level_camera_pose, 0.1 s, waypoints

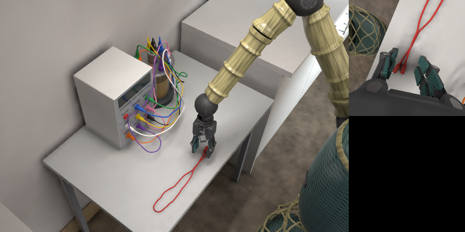R 139 1230 867, 2 99 -16, -90 8 43, 52. Base. Camera 1283, 1 76 65, 100 -2 0
R535808467502599484410508543052 B500500500

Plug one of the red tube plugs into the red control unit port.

R533810466512597479412520542014
